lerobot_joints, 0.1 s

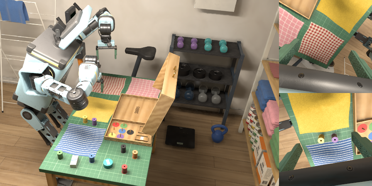R joints 117 34 -75 130 103 -101 8, 338 -108 222, 0 1 -100, 100 0 0, 110. L joints 154 36 -97 116 -55 92 4, 372 130 336, 1 0 -100, -96 -28 -1, 110. Torso joints 427. Base. Camera 827 -1588 1280, -10 81 -57, 99 15 4
{"right_j1.pos": 117.2, "right_j2.pos": 33.5, "right_j3.pos": -74.6, "right_j4.pos": 129.7, "right_j5.pos": 102.8, "right_j6.pos": -100.7, "right_j7.pos": 7.8, "right_grip.pos": 100, "left_j1.pos": 153.6, "left_j2.pos": 36.0, "left_j3.pos": -96.9, "left_j4.pos": 115.6, "left_j5.pos": -55.4, "left_j6.pos": 91.8, "left_j7.pos": 4.2, "left_grip.pos": 100, "t1.pos": 426.7, "forward.pos": 0.0, "left.pos": 0.0, "turn_left.pos": 0.0}

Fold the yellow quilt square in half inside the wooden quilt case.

{"right_j1.pos": 117.2, "right_j2.pos": 33.5, "right_j3.pos": -74.6, "right_j4.pos": 129.7, "right_j5.pos": 102.8, "right_j6.pos": -100.7, "right_j7.pos": 7.8, "right_grip.pos": 100, "left_j1.pos": 149.6, "left_j2.pos": 34.0, "left_j3.pos": -97.6, "left_j4.pos": 120.8, "left_j5.pos": -59.4, "left_j6.pos": 86.6, "left_j7.pos": 3.9, "left_grip.pos": 100, "t1.pos": 426.8, "forward.pos": 0.1, "left.pos": 0.0, "turn_left.pos": 0.0}
